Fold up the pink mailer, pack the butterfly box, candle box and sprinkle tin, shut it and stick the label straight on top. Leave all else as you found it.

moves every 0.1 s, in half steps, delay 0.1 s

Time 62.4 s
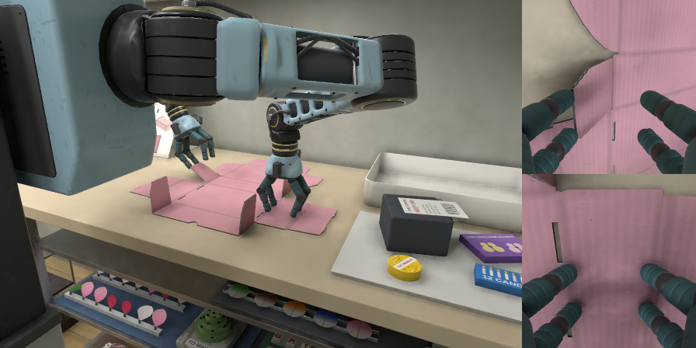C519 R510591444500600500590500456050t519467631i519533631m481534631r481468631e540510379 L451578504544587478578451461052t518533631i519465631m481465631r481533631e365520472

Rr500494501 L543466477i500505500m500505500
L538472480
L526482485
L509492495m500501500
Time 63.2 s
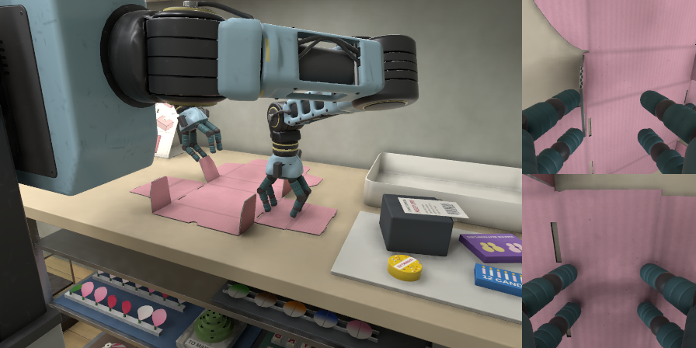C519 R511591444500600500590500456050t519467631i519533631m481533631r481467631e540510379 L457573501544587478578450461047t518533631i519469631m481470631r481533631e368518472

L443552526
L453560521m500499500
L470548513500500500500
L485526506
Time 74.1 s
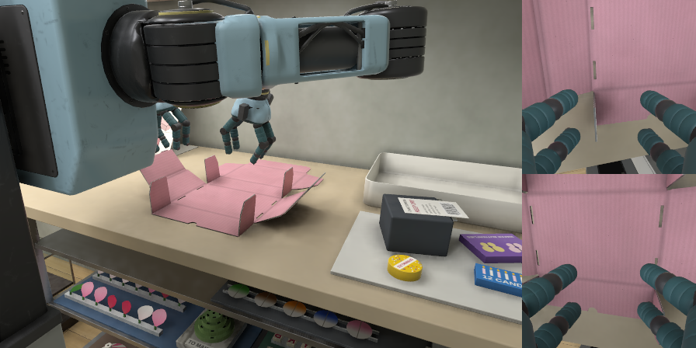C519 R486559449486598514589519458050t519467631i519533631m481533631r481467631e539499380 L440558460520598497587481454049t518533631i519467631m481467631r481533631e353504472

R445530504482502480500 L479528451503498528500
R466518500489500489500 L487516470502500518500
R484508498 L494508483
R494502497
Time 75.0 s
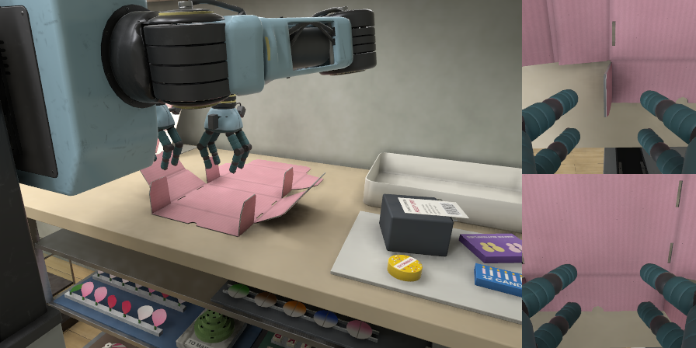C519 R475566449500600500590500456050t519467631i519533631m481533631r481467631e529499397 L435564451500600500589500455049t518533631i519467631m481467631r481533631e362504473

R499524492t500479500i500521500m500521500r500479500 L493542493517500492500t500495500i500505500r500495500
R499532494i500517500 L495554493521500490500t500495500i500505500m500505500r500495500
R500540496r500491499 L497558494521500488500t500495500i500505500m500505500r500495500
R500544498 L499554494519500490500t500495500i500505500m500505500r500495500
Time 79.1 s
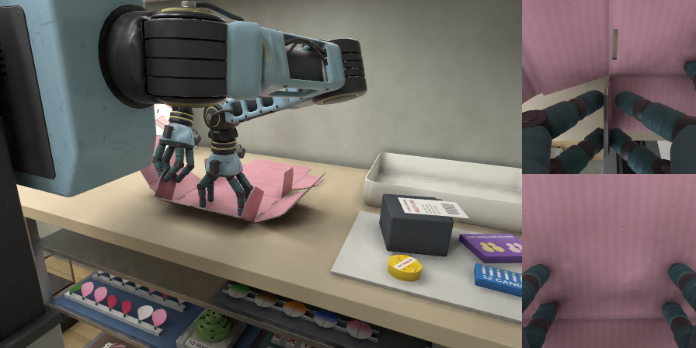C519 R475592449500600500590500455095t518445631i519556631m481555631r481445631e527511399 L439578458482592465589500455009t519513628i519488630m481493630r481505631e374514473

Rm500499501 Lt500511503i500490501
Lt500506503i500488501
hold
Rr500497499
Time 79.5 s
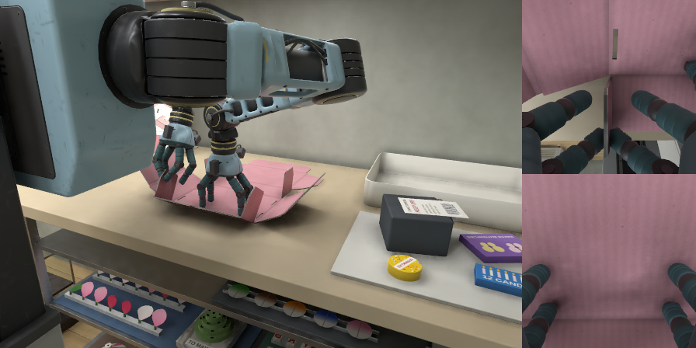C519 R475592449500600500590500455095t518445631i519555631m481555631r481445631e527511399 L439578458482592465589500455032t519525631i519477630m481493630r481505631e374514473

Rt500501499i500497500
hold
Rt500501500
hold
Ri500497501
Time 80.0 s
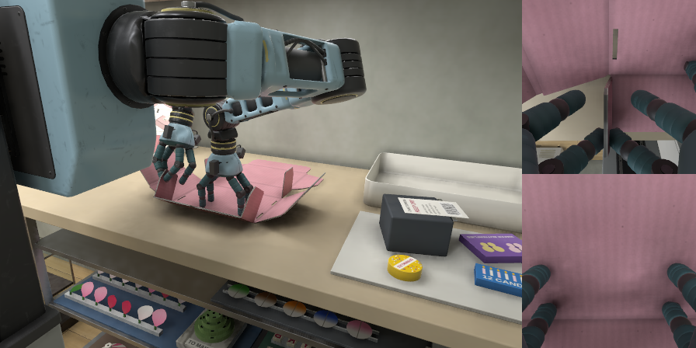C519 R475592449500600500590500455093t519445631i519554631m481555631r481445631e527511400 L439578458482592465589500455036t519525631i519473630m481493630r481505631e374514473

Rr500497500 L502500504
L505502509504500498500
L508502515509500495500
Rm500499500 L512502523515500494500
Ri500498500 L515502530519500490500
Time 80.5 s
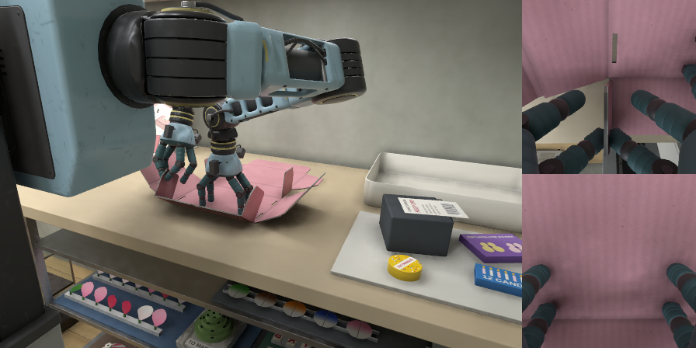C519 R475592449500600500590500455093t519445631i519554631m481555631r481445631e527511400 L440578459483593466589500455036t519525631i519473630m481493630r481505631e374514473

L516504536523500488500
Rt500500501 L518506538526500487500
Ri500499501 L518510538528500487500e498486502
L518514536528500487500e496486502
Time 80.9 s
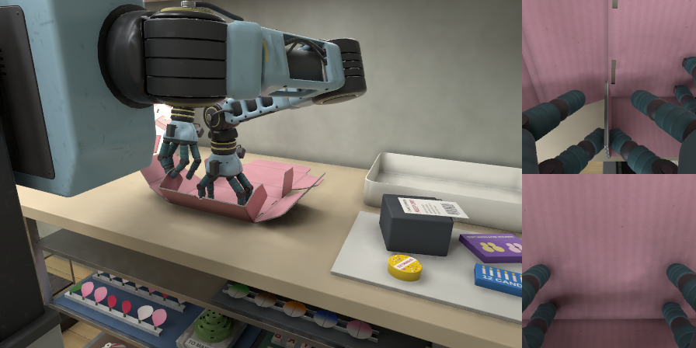C519 R475592449500600500590500455093t519445631i519554631m481555631r481444631e527511400 L443577465489597478589500455036t519525631i519473630m481493630r481505631e373512473

L516518534528500487500
Rm500499501 L515522532526500487500
Rr500500501 L513522528523500488500
L510522521521500490500
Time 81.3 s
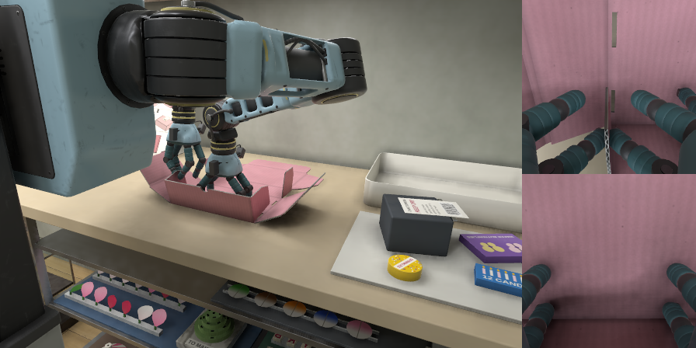C519 R475592449500600501589500455093t518445631i519555631m481555631r481443631e527511399 L445579471496600492589500455036t519525631i519473630m481493630r481505631e373511473

Rr500501501 L506516515
Rt501499500r500501500
hold
Rr500502500
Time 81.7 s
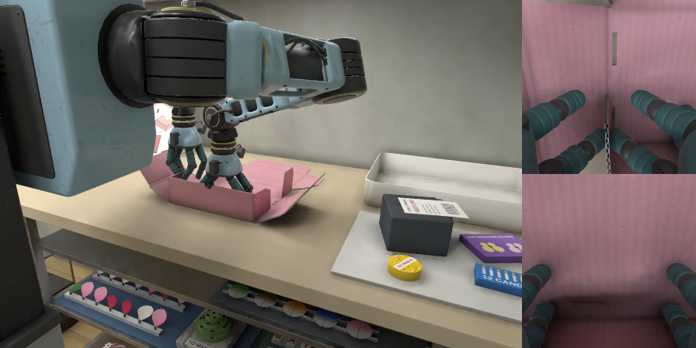C519 R475592449500600501590500455093t519445632i519555631m481555631r481443631e527511399 L446581473499600499589500455036t519525631i519473630m481493630r481505631e373511473

Ri500499501m500498501 L502504502502500498500
Rr500502500
R500506498r500502500
R500488498t500498499r500503500 L500504502
R500452498i500499500
R500406498i500500499
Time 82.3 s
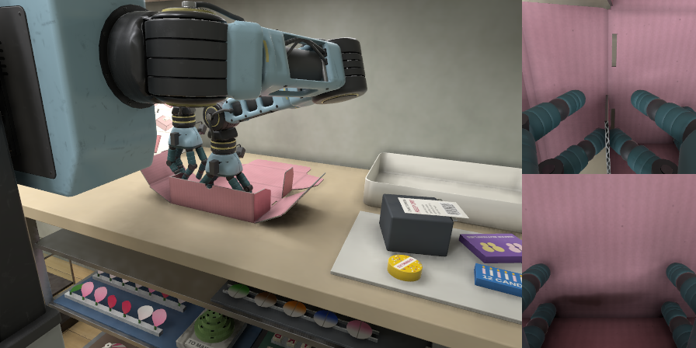C519 R475591449500600500590500456094t519444631i519554632m481554632r481445631e527510399 L447582473500600499589500455036t519525631i519473630m481493630r481505631e372511473

R497382488498502502500t500501500i500501499m500501499r500499500e514442485 Le500500500
R495390471489502505500r500499500
R491432457481500508500
R492490447472500513500
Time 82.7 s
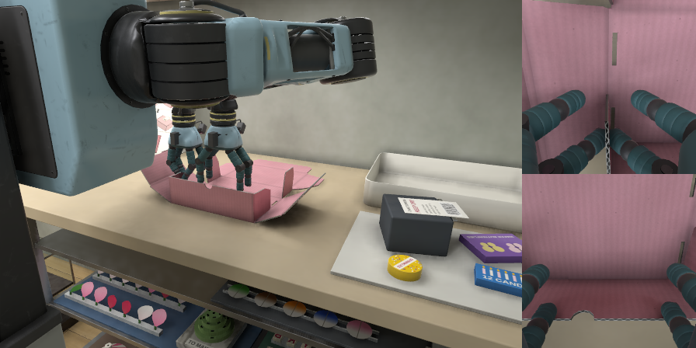C519 R474573446498600498589501455094t519445631i519555631m481554631r481445631e530502397 L447581473500600499589500455036t519525631i519473630m481493630r481505631e372511473

R491542453472500515500
R496580467474500513500
R496592483479500510500
R497586492483500508500
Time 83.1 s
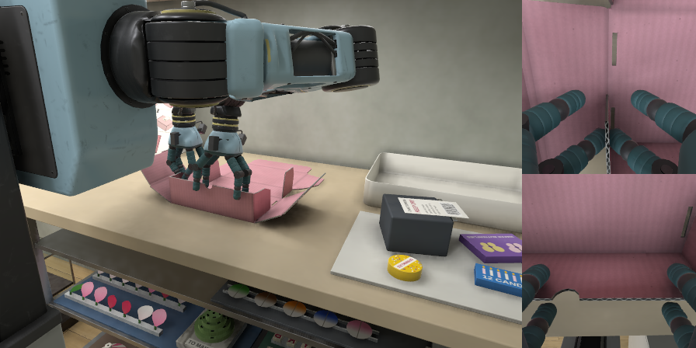C519 R473578439491598485589501455094t519445631i519555631m481555631r481445631e531505395 L447581473500600499589500455036t519525631i519473630m481493630r481505631e372511473

R496568496489500505500
R498544496494500503500
R500526498
R500512498
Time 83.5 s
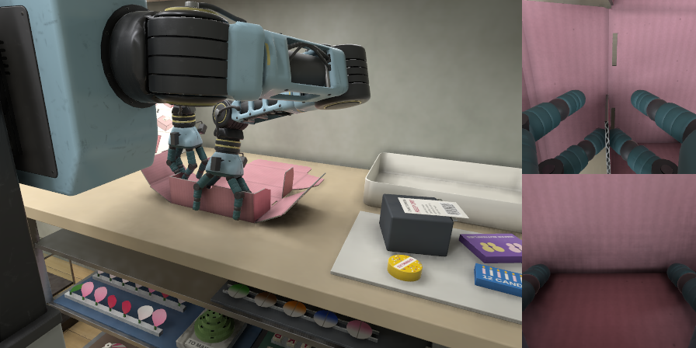C519 R473590438488596476589500455094t519445631i519555631m481555631r481445631e528513398 L447581473500600499589500455036t519525631i519473630m481493630r481505631e372511473

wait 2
Lm500519489r500480489
Rt500500501 Lm500500501r500501500
Rm500500501 Lt500502500i500498500m500498500r500502500
Ri500500501 Lt500505500i500495500m500496500r500504500
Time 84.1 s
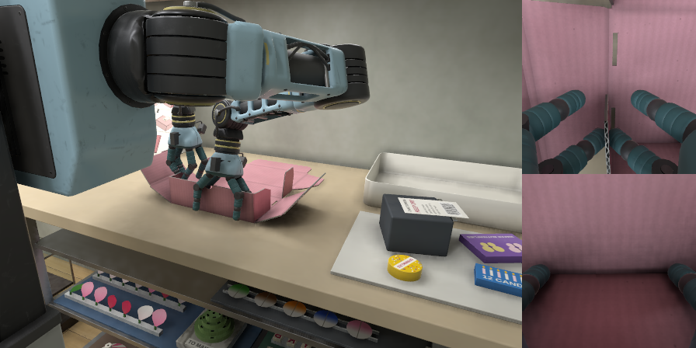C519 R473590438488597477589500455094t519445631i519555631m481555631r481445631e528513398 L447581473500600499589500455036t519525631i519473630m481492631r481506631e372511473

Lt500511500i500489500m500484499r500516499
Lt500509500i500490501m500472499r500530499
Rm500499500r500499500 Lt500503500i500496501m500479500r500523500
Li500502501m500488500r500513500
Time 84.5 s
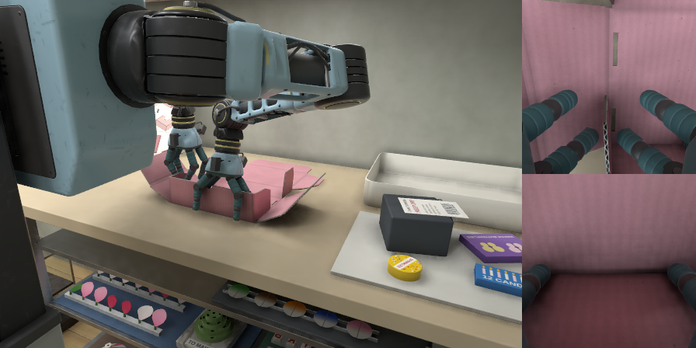C519 R473590438488597477589500455094t519445631i519555631m481556631r481445631e528513398 L447582473500600499589500455049t519532631i519467630m481483631r481515631e372511473

hold
hold
Li500501500
hold
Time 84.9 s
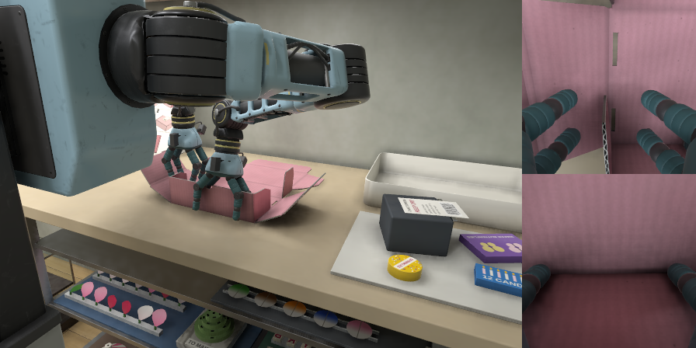C519 R473590438488597477589500455094t519445631i519555631m481555631r481444631e528513398 L447582473500600500589500455050t519533631i519467631m481467631r481533631e372511473

hold
Ri500499501
Rr500501500 L500490500
L500474500
L504446504
Rm500500499 L507420513
L518418536
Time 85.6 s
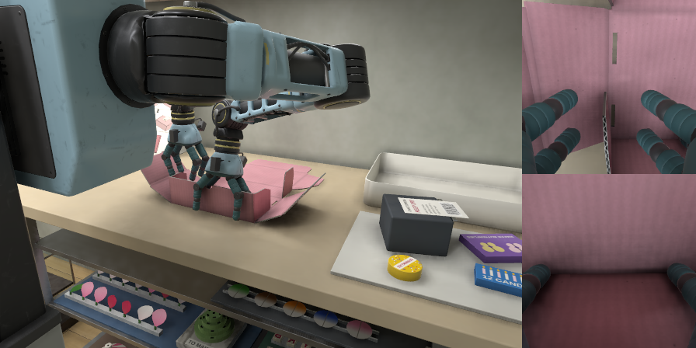C519 R473590438488597477589500455094t519445631i519555631m481555631r481445631e528513398 L447578473500600500589500455050t519533631i519467631m481467631r481533631e372509473

L535436570498500502500
L550462598
Rt500500499 L560478615496500504500
L555486607
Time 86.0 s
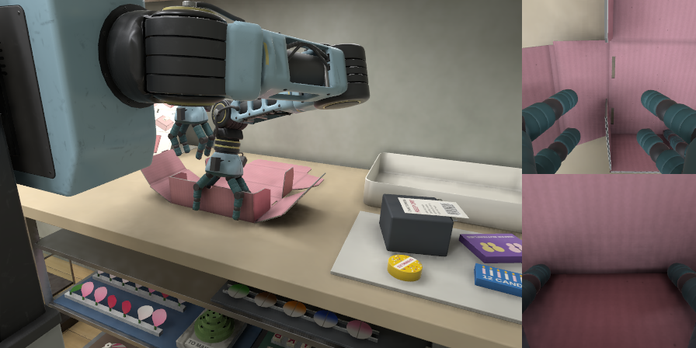C519 R473590438488597477589500455094t519445631i519555631m481555631r481445631e528513398 L451566483499600499589500455050t519533631i519467631m481467631r481533631e376505473

Ri500499500 L543490585498500502500
L528494555
Rt500500501m500500501 L515498530
hold
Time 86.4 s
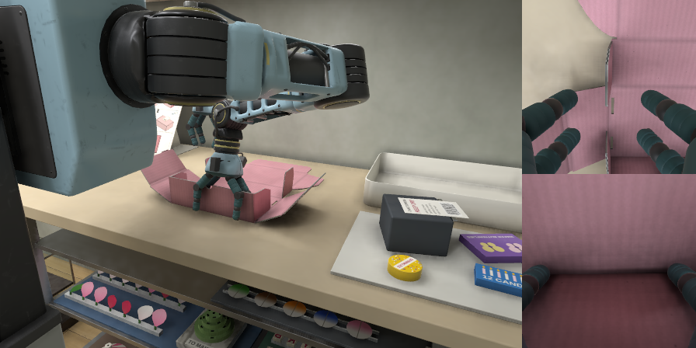C519 R473590438489597477589499455094t518445630i519555631m481555630r481445631e528513398 L459564498498600496589500455050t519533631i519467631m481467631r481533631e390505470

hold
hold
hold
hold
Rr500499500
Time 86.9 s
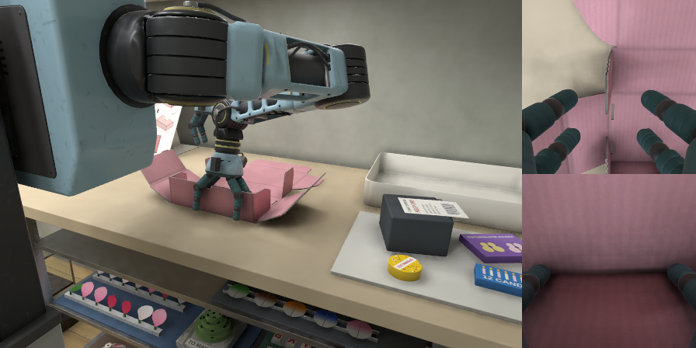C519 R473590438488597477589500455094t518445631i519555631m481555631r481445631e528513398 L460564500498600497589500455050t519533631i519467631m481467631r481533631e391505470

hold
L500502500
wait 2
Ri500499501 L500512502t500495500i500505500m500505500r500495500
Rt500501501r500501500 L500524504500502500500
L500542504t500495500i500505500m500505500r500495500
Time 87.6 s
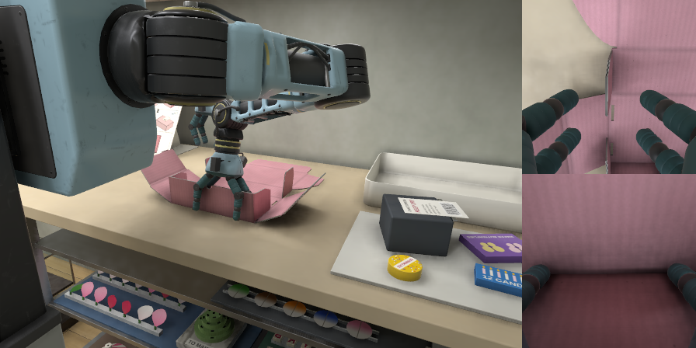C519 R473590438488597477589500455094t518445631i519555631m481555631r481444631e528513398 L460565500498600497589500455046t519531631i519469631m481469631r481531631e392505470

L500554502t500495500i500505500m500505500r500495500
L500560500t500495500i500505500m500505500r500495500
L498556500t500495500i500505500m500505500r500495500
Rm500499500 L498546500t500495500i500506500m500505500r500495500
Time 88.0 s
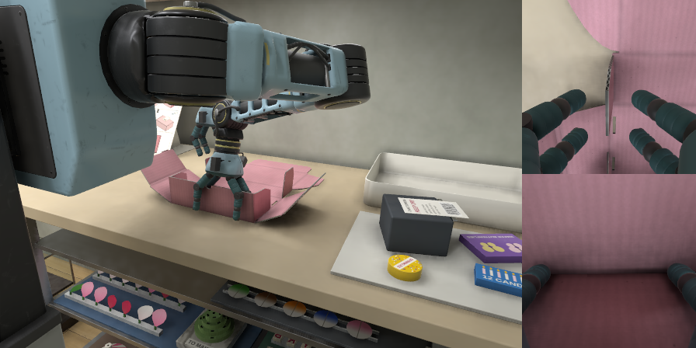C519 R473590438488597477589500455094t518445631i519555631m481555631r481445631e528513398 L460573501498600497589500454036t519526631i519474631m481474631r481526631e393509469

Rt500501500 L498534500t500495500i500505500m500505500r500495500
L500522500t500495500i500506500m500505500r500495500
Rm500500499 Lt500495500i500506500m500505500r500495500
Lt500495500i500506500m500505500r500495500
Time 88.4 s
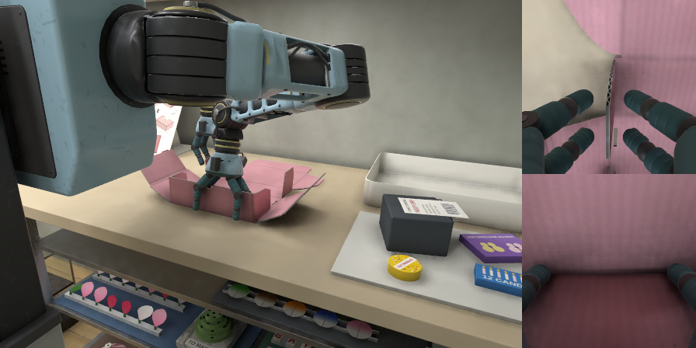C519 R473590438488597477589500455094t518445631i519555631m481554631r481445631e528513398 L460580501498600497589500454022t519519631i519481631m481480631r481520631e393512469

Ri500499501 Lt500495500i500506500m500505500r500495500
Lt500495500i500506500m500505500r500495500
Lt500495500i500506500m500505500r500495500
Rm500501500 Lt500495500i500506500m500505500r500495500
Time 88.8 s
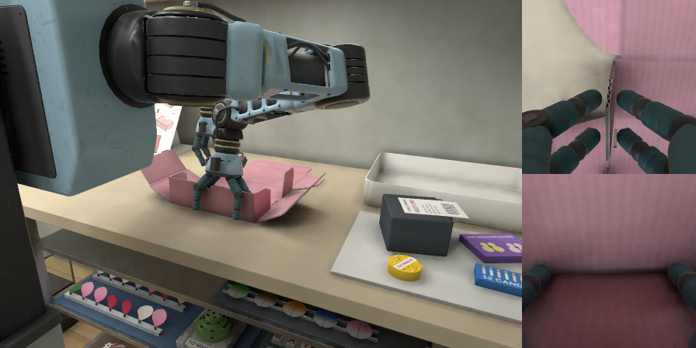C519 R473590438488597477589500455094t518445631i519555631m481554630r481445631e528513398 L460580501498600497589500454009t519513631i519487631m481486631r481514631e393513469

Lt500495500i500506500m500505500r500495500
Rm500501501r500499500 Lt500495500i500506500m500505500r500495500
Lt500497500i500501500m500505500r500495500
Lt500501500m500505500r500495500
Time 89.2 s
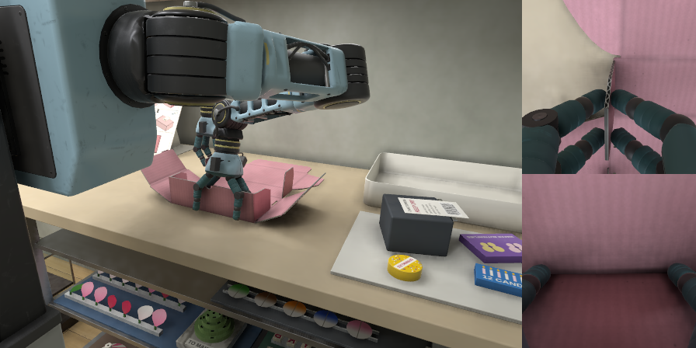C519 R473590438489597477589500455094t518445631i519555631m481555631r481445631e528513398 L460580501498600497589500454000t519508631i519492632m481490631r481509631e393512469

Lt500495498i500509496m500506497r500494497
L498500496504500496500t500484492i500525486m500521488r500480488
Rm500499500 L497500492513500493500t500476486i500536475m500532477r500468477
Rt501500500r500501500 L494496485523500488500t500474483i500538470m500535473r500464473
Ri500499500 L488492479532500483500r500465474
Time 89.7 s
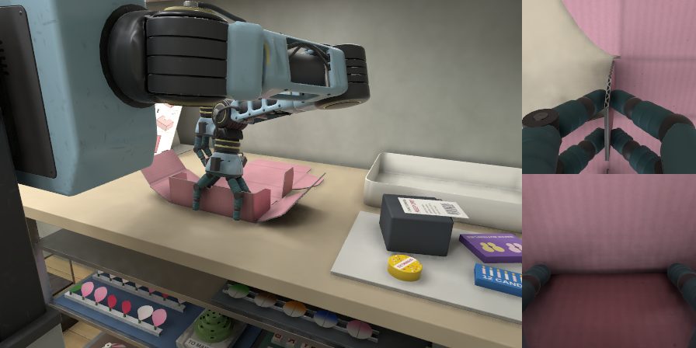C519 R473590438489597477589500455094t518445631i519555631m481556631r481444631e528513398 L460580500500600499589500454000t519506631i519493631m481493630r481507630e391512470

Rm500499500 L487492472538500480500m500534474r500466474
L485494470541500478500t500476484
L485496468541500478500
L485498468541500478500
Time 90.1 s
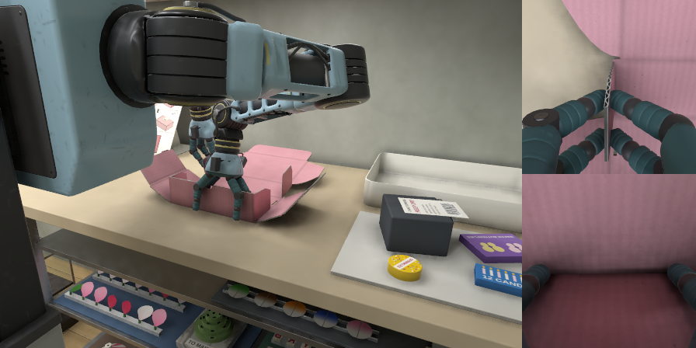C519 R473590438488597477589500455094t519445631i519555631m481555631r481445631e528513398 L458579498508598517589501454000t519506630i519494631m481494630r481506630e379509473

L486500466541500478500
L487502468538500480500e472500501
L491504475528500485500e484500500
hold
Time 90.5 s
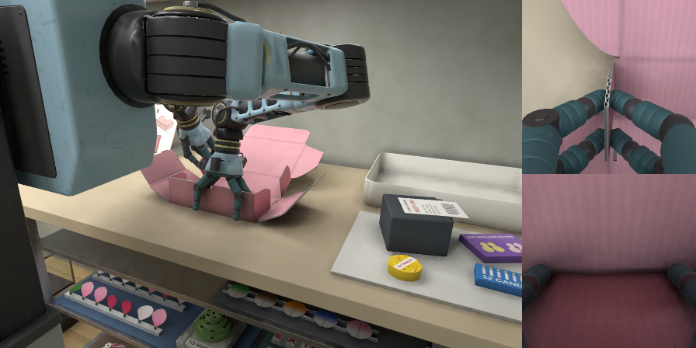C519 R473590438488597477589500455094t519445631i519555631m481555631r481445631e528513398 L456578493521588543589500455000t519506630i519494631m481494630r481506630e371508474

L499502494
hold
Rt500501501i500498501
hold
Lt500477487m500500497r500501498
Rr500499500 Lm500494499r500506499
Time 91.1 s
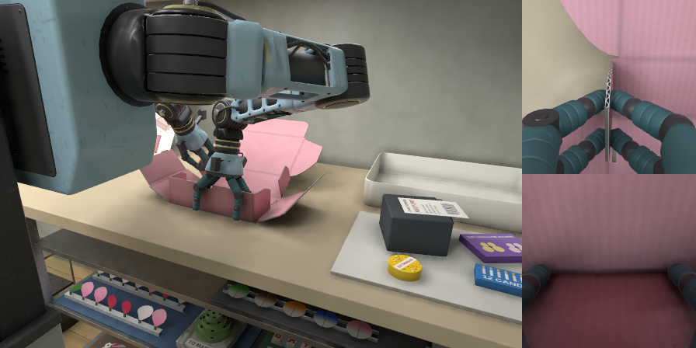C519 R473590438488597477589500455094t519445631i519555631m481555631r481445631e528512398 L455578491525584548589500455000t519506630i519494631m481494630r481506630e370508474

Lm500494499r500506499
Lm500494499r500506499
Rm500501500 Lm500491500r500510501
Lm500490501r500511502
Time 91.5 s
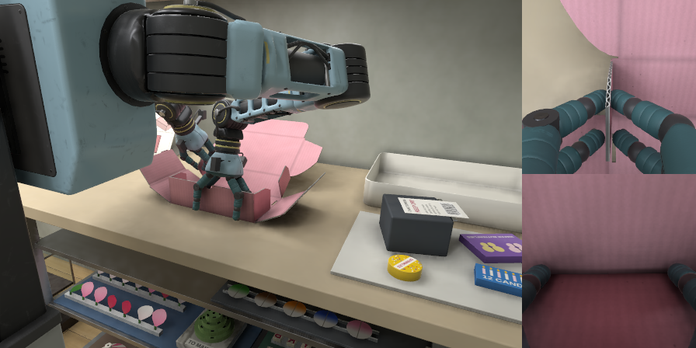C519 R473590438488597477589500455094t518445631i519555631m481555631r481444631e528512397 L455578491525584548589500455000t519506631i519494631m481488629r481512629e370508474

Rt501500500 Lm500493502
Ri500498502r500501500
hold
hold
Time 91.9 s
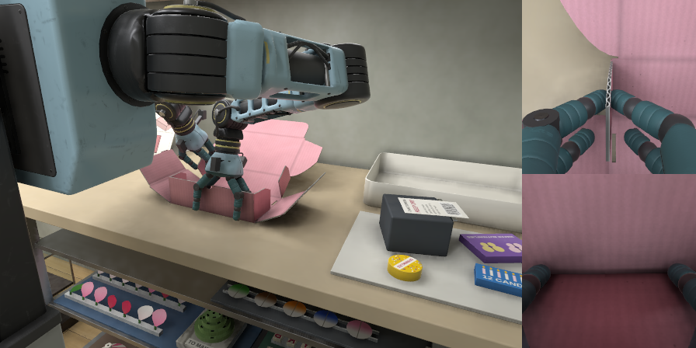C519 R473590438488597477589500455094t518445631i519555631m481556631r481444631e528512398 L455578491525584548589500455000t519506631i519494631m481480630r481521631e370508474

Ri500498501 L497502492496500504500
Rm500499500 L494502483493500505500
L489502475487500507500
R500512498 L485502468483500510500
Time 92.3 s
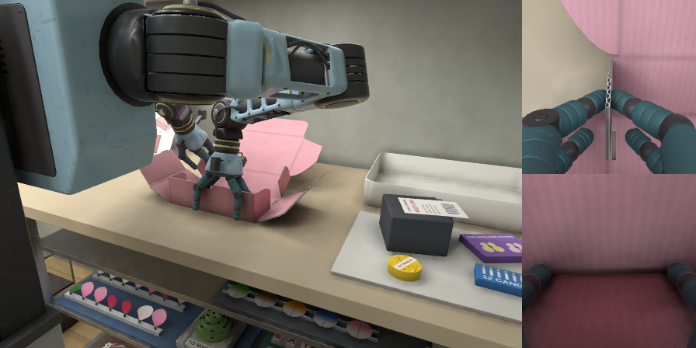C519 R473590438489597477589500455094t519445631i519555632m481556631r481445631e528512398 L455578491524584548589500455000t519506631i519494631m481479631r481522631e370508474

Ri500498500 L482504464479500512500
L482508462476500514500
Rm500500499 L480510462474500513500
L480514464474500513500
